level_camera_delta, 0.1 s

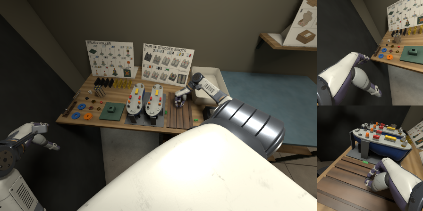R 148 630 453, -5 88 -46, -99 0 11, 2, tips 16 34 124, 16 58 126, 7 44 67, -10 42 60, -22 41 54. L -437 419 146, -4 98 20, 69 18 -70, 96, tips 15 12 123, 21 -106 124, 4 -106 125, -13 -107 122, -28 -104 102. Base. Head -40 54. Camera 672, 0 81 58, 100 0 0

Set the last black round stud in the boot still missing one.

R505498499510500499498t501506498i500494498m500500499r500500499l500500500 L500500500 B500500500
